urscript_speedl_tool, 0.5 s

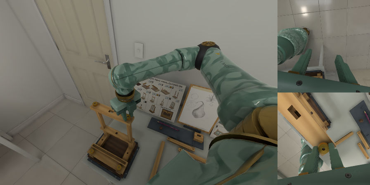R -48 408 297, 0 100 0, 77 0 64, 23. L -515 397 -47, 1 100 -1, -71 1 70, 54. Base. Head -35 42. Camera 765, 0 67 74, 100 0 0

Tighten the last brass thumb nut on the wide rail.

speedl(in_tool([0.000, -0.001, 0.000, 0.01, 0.00, 2.16]), a=5) # right
rq_move(255) # right
speedl(in_tool([0.000, 0.000, 0.000, 0.00, 0.00, 0.00]), a=5) # left
rq_move(129) # left
set_base([0.000, 0.000, 0.000])
set_head([0.00, 0.00])
